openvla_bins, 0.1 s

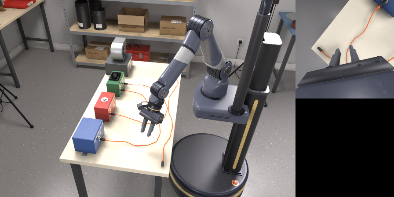R -9 164 1284, -29 91 31, -75 -41 52, 30. Camera 1824, 1 -79 -62

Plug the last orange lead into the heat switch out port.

138 136 119 129 117 120 70
